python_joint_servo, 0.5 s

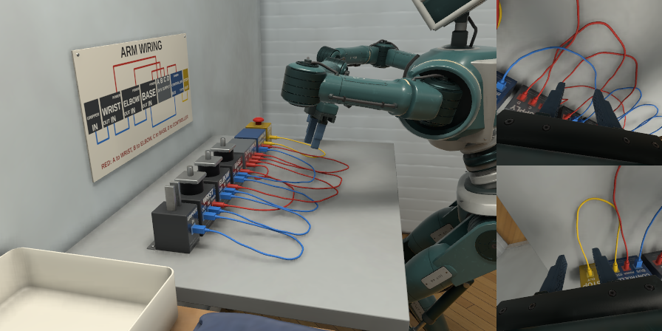R joints 98 38 -89 109 -95 86 -121, 469 -118 121, 25 5 -97, -22 98 0, 44. L joints 103 38 -94 127 -92 98 -52, 373 142 116, 22 19 -96, -64 77 0, 47. Torso joints 294. Base. Camera -39 1297 483, 45 -83 -34, -89 -46 -3
right.servo_j([1.704, 0.670, -1.558, 1.910, -1.661, 1.495, -2.113])
right.gripper.move(0.044)
left.servo_j([1.793, 0.656, -1.632, 2.216, -1.613, 1.710, -0.911])
left.gripper.move(0.047)
torso.move(0.294)
base.move(0.000, 0.000, 0.000)

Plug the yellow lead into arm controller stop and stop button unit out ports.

right.servo_j([1.738, 0.872, -1.566, 2.321, -1.728, 1.481, -1.897])
right.gripper.move(0.050)
left.servo_j([1.826, 0.702, -1.639, 2.373, -1.608, 1.748, -0.807])
